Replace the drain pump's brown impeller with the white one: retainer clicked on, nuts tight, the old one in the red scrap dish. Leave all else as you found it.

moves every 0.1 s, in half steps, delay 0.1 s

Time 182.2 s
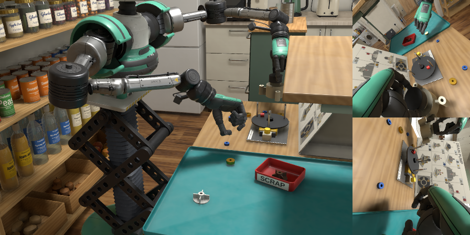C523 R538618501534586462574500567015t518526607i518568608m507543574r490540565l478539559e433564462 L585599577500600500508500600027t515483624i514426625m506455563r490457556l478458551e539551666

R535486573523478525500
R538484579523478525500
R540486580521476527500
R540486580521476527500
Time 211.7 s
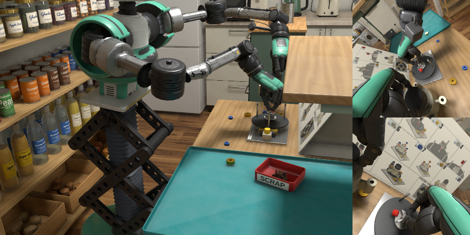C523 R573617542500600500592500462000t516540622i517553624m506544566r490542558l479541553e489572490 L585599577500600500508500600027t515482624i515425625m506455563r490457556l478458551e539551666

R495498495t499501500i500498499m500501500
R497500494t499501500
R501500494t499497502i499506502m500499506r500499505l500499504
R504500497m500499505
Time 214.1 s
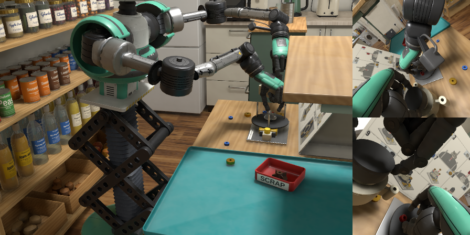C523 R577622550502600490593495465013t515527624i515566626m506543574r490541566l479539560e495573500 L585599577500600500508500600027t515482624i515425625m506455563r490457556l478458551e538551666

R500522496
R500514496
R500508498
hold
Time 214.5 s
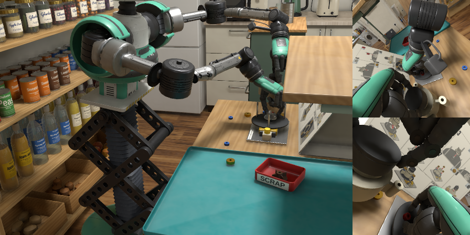C523 R577625550502600490593495465012t515527624i515566626m506543574r490541566l479539560e495574500 L585599577500600500508500600027t515482624i515425625m506455563r490457556l478458551e538551666

hold
R502502498t500505500i500495500
Ri500494500
R502500496498500500500t500505500i500494500
Rt500505500i500495500
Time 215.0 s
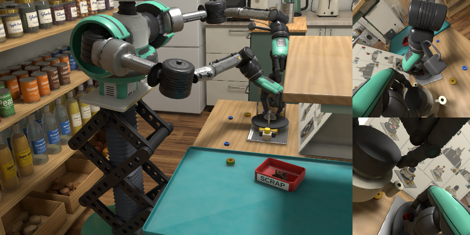C523 R577625550502599490593495465006t515531624i515560626m506543574r490541566l479539560e495574500 L585599577500600500508500600027t515482624i515425625m506455563r490457556l478458551e539551666

Rt500504500
Rt500503500
Rt501504499i501494498m500501500r500500499l500500499
Rt501508497i502490496m500500498r500500497l500500498
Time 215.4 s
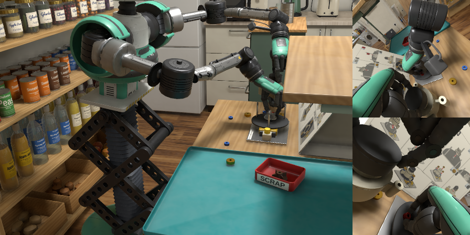C523 R577625550502599490593495465003t515532625i516558626m506543573r490541566l479539560e495574500 L585599577500600500508500600027t515482624i515425625m506455563r490457556l478458551e538551666

R500488498t501510496i502489496m500500497l501500497e500488496
R500472498t501512497m500500497r500500497e501482494
R500446500502496498500m500500497r500500497l501501497e501474492
R498430500502492500500m500500497r500500497e498470488
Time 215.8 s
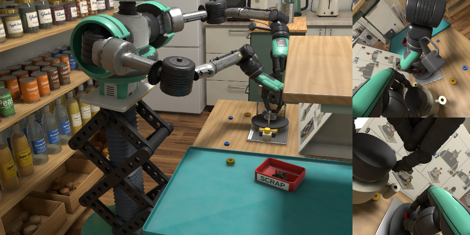C523 R577620550502599490594495465002t515533624i516557625m507543570r490541562l479539556e495571499 L585599577500600500508500600027t515482624i515425625m506455563r490457556l478458551e539551666

R488424499500488500500m500500497r500500497l500500498e494468481
R477438493496484500500t502510497m500500497r500500497l500500498
R460464485488478499500
R442488479482470500500m500500497r500501497l500501498
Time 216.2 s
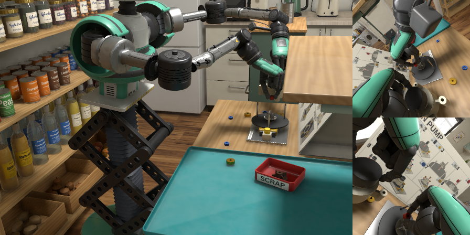C523 R573607548504599487597493477002t515533625i516557625m507543566r490540559l479539553e492566493 L585599577500600500508500600027t515482624i515425625m506455563r490457556l478458551e539551666

R433500475478466501500
R431504475478466501500
R430504477478466501500t501511497m500501498r499501499l500501499e454488452
R430506477478466501500e450486451
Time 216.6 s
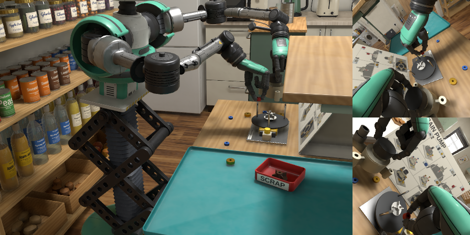C523 R559608542510596473600490502002t515533625i516557625m507544564r490542557l479541552e483565482 L585599577500600500508500600027t515482624i515425625m506455563r490457556l478458551e538551666

R431504475478466501500e447486455
R431506475478466501500
R438506478478466499500
R450510482476468499500
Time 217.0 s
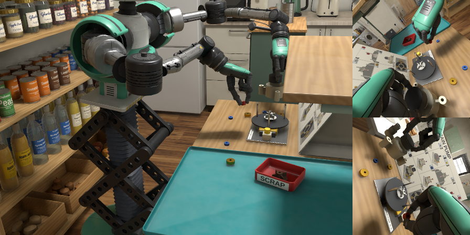C523 R545608537519590462596492528003t515533625i516557625m507544563r490542556l478541551e472562473 L585599577500600500508500600027t515482624i515425625m506455563r490457556l478458551e539551666

R460514485474472497500
R467520490473474493500
R471526492471478486500
R476532495470480482500
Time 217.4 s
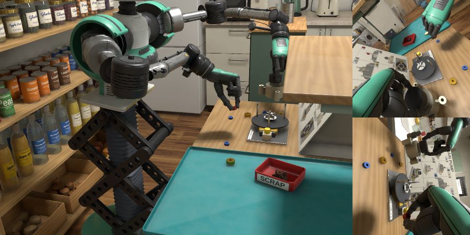C523 R539612534533580450588493547003t515533625i516557625m507544563r490542556l478541551e465564469 L585599577500600500508500600027t515482624i515425625m506455563r490457556l478458551e538551666

R482538498470482480500
R486542500470482480500e498522502
R490544501470480480500
R494542501470480480500
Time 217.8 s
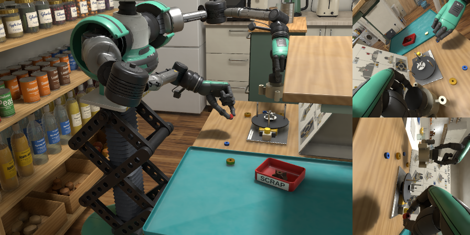C523 R536619533551562441579492560003t515533625i516557625m507544563r490542556l478541551e463568469 L585599577500600500508500600027t515482624i515425625m506455563r490457556l478458551e539551666

R496542501470482480500
R496540501468482480500
R496540500468480480500
R496540501470480480500e503520506
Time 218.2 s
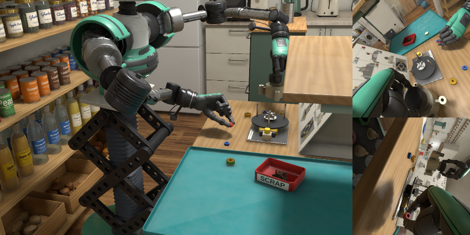C523 R536627533567540438570496572003t515533625i516557625m507544563r490542556l478541551e464574471 L585599577500600500508500600027t515482624i515425625m506455563r490457556l478458551e539551666

R496536500476484483500e505516507
R498530500483490488500e507514507
R498524500491494493500
R500518500
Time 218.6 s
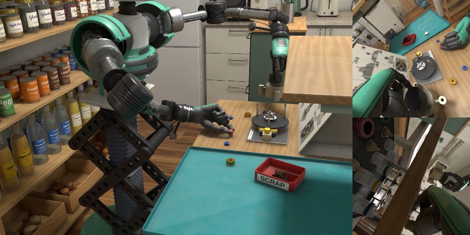C523 R536633534575526439563499578003t515533625i516557625m507544563r490542556l478541551e465577472 L585599577500600500508500600027t515482624i515425625m506455563r490457556l478458551e539551666

R500510500500500500500
hold
hold
hold
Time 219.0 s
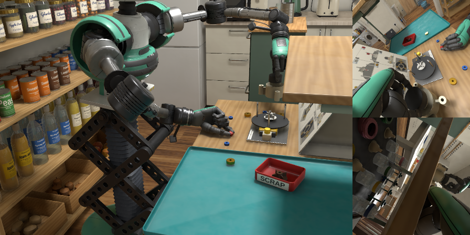C523 R536635534575525440563499578003t514533624i516557625m507544563r490542556l478541551e465578473 L585599577500600500508500600027t515482624i515425625m506455563r490457556l478458551e538551666

R500502498t502506499i501495499
R500504498t501500500i500499500
Rt500499500i500501500
Rt500498500i500501500
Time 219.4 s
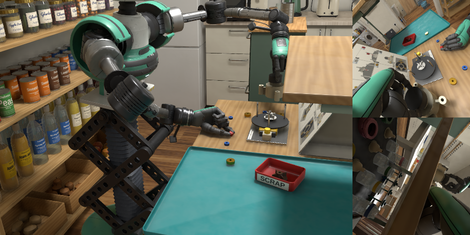C523 R536635533575526439563499578005t514532625i516558626m507544563r490542556l478541551e465578473 L585599577500600500508500600027t515482624i515425625m506455563r490457556l478458551e539551666

Rt500498500i500502500
R500498500502500502500t500497500i499503500
R500492500511504511500t500497500i499504500m500500501
R502486498519506523500t500499500i499504500m500498504r500499502l500499504
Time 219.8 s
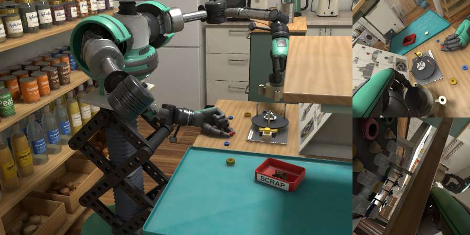C523 R536635533574530439564499577009t514529625i515561626m507544563r490542556l478541551e464578472 L585599577500600500508500600027t515482624i515425625m506455563r490457556l478458551e539551666

R504484499525506529500t501500500m500499507r500499506l500499503
R504486499526506532500m500500504r500499505l501498504e490462487
R504488499526504532500t501501500m499501506l501499504e490460487
R504492497527502530500r500500502l501499504e484460484
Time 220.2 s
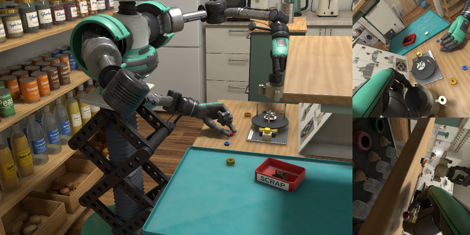C523 R536633533562555444567500574010t515529625i515564626m507543569r490541562l479539556e462570469 L585599577500600500508500600027t515482624i515425625m506455563r490457556l478458551e538551666

R504494497529500530500m500500505r500500502l500500503
R505494495529500530500r500500502
R505492495529500530500r500500502
R505494495529500530500r500500502
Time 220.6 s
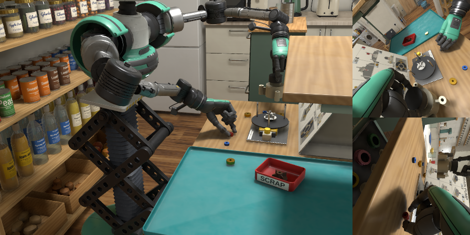C523 R537633533548577457567500574009t515529625i515564626m507543574r490541564l478539559e458564467 L585599577500600500508500600027t515482624i515425625m506455563r490457556l478458551e539551666

R507494495529500530500
R507496495529500530500
R505496495529500530500e502460500
R505498495528500532500
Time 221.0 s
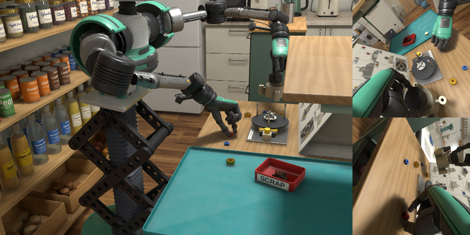C523 R537633532530592473567500574009t515529625i515564626m507543574r490541566l478539559e457557466 L585599577500600500508500600027t515482624i515425625m506455563r490457556l478458551e539551666

R504496497528500532500
R504496497529500530500
R505498495529500530500
R505498495529500530500
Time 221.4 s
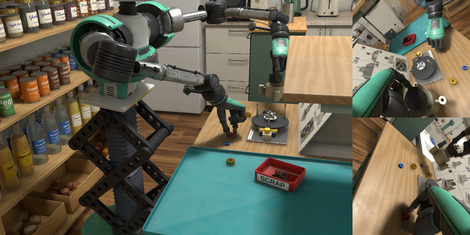C523 R538633532509599492567500574009t515529625i515564626m507543574r490541566l478539559e459551467 L585599577500600500508500600027t515482624i515425625m506455563r490457556l478458551e539551666

R504500497530500532500
R504502497530500532500
R502502496529500530500
R502502496529500530500
